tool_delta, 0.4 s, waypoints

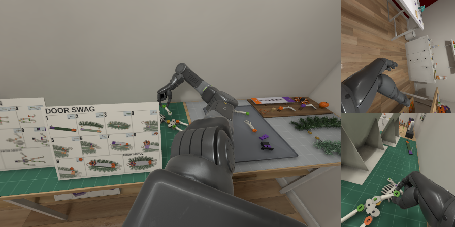R -28 462 591, 0 93 -38, -100 1 3, 7, tips 15 31 124, 16 61 125, 7 45 63, -10 43 56, -22 42 51. L -592 453 -510, -93 6 35, 26 -57 78, 96, tips 15 12 123, 21 -106 124, 4 -106 125, -13 -107 122, -28 -104 102. Base. Head -69 41. Camera 555, 2 66 75, 100 -2 0

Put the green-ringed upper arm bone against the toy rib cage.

R501501500500500500493t502517495i503483494m500500500r499500501l500500500 L500498500500500500500 B545542548
